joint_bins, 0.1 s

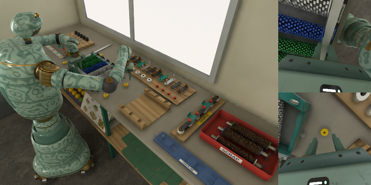R joints 81 48 -64 91 124 -128 -141, 539 -301 68, -3 0 -100, 71 -70 -2, 48. L joints 84 21 -78 123 -145 126 147, 358 36 64, 0 -4 -100, -100 -4 0, 22. Torso joints 268. Base. Camera -121 -1181 888, 50 56 -66, 74 -68 -2

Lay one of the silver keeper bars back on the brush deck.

128 128 128 128 128 128 128 112 128 128 128 128 128 128 128 0 128 128 128 128
